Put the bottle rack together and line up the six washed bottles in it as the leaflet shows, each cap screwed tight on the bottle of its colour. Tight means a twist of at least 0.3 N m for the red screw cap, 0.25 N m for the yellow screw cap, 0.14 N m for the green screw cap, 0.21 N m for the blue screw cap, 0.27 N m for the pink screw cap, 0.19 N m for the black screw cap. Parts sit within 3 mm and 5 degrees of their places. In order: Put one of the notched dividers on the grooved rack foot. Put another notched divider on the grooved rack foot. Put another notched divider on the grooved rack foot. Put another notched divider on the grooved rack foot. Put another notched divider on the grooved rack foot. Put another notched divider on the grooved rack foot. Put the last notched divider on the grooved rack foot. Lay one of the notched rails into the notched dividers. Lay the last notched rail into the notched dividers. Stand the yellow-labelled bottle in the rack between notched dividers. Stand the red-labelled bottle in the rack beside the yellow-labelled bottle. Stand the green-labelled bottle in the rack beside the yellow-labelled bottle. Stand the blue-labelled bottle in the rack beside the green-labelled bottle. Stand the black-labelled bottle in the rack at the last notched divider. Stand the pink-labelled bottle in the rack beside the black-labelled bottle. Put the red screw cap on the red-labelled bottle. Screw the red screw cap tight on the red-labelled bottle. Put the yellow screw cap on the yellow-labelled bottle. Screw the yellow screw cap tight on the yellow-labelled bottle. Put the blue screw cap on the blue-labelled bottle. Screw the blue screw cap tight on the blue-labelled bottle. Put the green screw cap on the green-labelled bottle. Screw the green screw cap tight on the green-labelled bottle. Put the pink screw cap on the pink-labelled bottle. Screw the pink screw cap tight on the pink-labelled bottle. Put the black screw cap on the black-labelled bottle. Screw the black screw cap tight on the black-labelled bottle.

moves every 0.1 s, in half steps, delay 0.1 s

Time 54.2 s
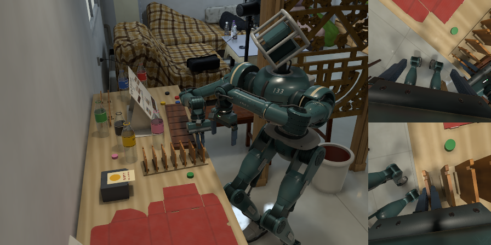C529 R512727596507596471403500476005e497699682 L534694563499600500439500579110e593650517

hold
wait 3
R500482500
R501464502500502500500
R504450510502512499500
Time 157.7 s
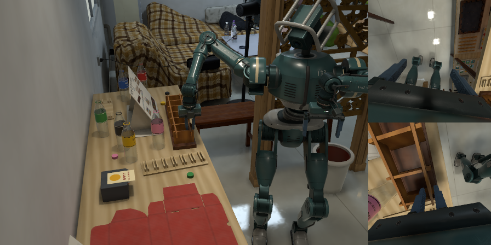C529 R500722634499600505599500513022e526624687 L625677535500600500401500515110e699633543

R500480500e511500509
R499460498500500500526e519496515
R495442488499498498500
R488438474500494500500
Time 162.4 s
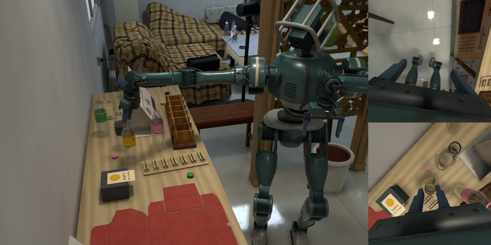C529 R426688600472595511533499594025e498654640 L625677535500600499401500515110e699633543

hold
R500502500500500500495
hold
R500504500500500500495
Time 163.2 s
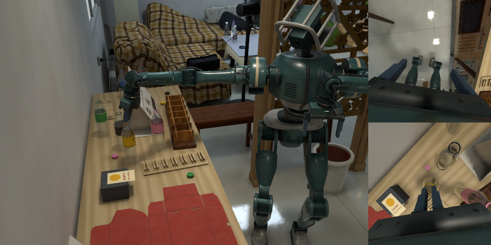C529 R426688600471595510533500594008e498653640 L625677535500600500401500515110e699633543

R499502498
R500502500500500500497
R498502501
hold
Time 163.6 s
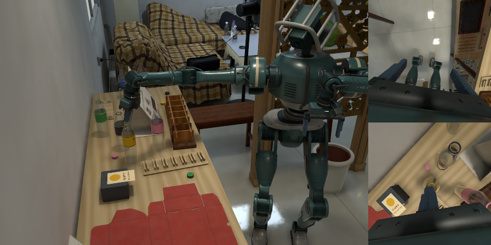C529 R426688600471595510533500594000e498653640 L625677535500600499401500515110e699633543

hold
hold
R500494500
R500486500
R500480500
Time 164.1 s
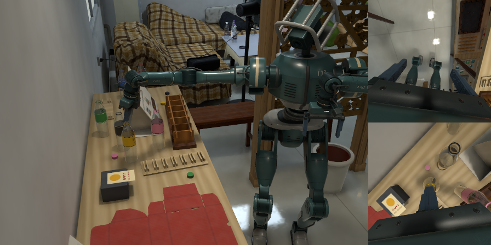C529 R426686600471595510533500594000e498654640 L625677535500600500401500515110e699633543

R500482500500500500540
R500490500502500499540
R500496500500500500540
R500500500500500500539
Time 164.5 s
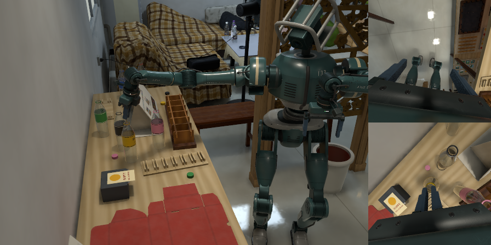C529 R426684600472595510533500594018e498655638 L625677535500600500401500515110e699633543

hold
hold
hold
hold
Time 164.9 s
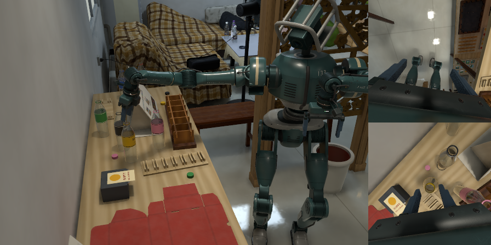C529 R426684600472595510533500594048e498655638 L625677535500600499401500515110e699633543

hold
hold
R497514500
R496528501497500500500
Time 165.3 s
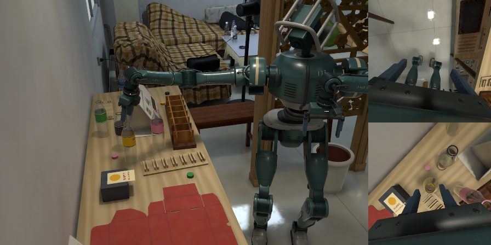C529 R426685600472595510533500594048e498655638 L625677535500600500401500515110e699633543

R497534503
R497528503
R500516500
R500506500
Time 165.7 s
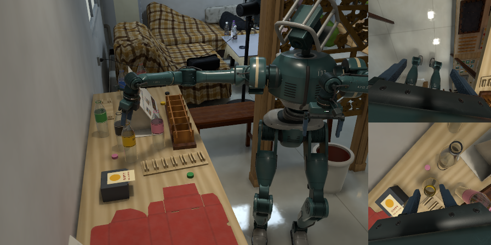C529 R425691600472595509533501594048e498653641 L625677535500600500401500515110e699633543

R500500500
R500500500500500500495
hold
R500500500500500500495
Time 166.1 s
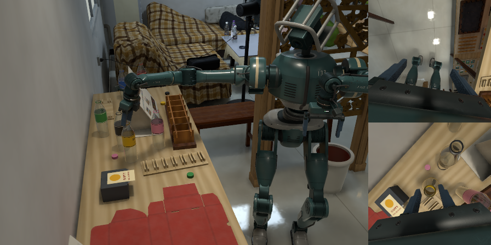C529 R425691600472595509533501594039e498653641 L625677535500600500401500515110e699633543

hold
R500500500500500500495
hold
R500500500500500500495
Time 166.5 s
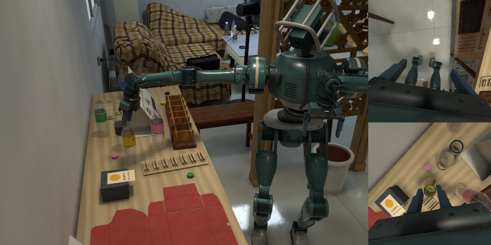C529 R425691600472595509533501594034e498653641 L625677535500600499401500515110e699633543

hold
R500500500500500500495
hold
R500500500500500500495
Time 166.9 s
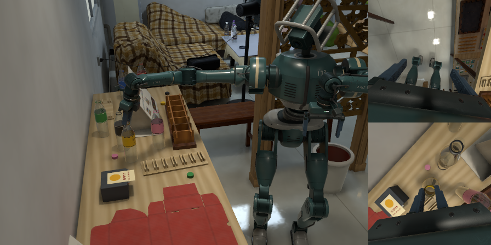C529 R425691600472595509533501594025e498653641 L625677535500600499401500515110e699633543

hold
R500500500500500500495
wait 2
R500482500
R503462497
R516444478500498500500
R530432458502494499500
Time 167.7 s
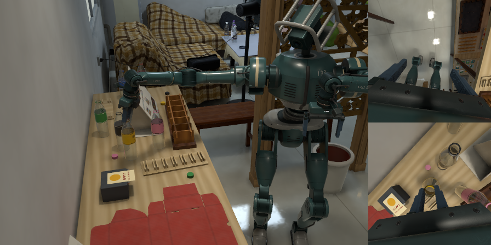C529 R427682597472596509532501595025e498655638 L625677535500600499401500515110e699633543

R544428441502488499500
R550430432502482499500e502494448
R553434427500480500500e502482456
R555436426499480498500e504472462 Le500500500
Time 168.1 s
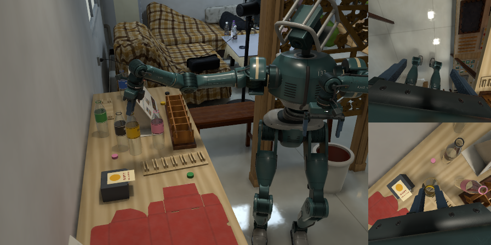C529 R436669585471596506522500598025e499654626 L625677535500600499401500515110e699633543

R557444429497480500500e503464476 Le500500500
R558452436497482500500e504458489
R566460442497482500500e503460503
R580468446496480498500e501466510
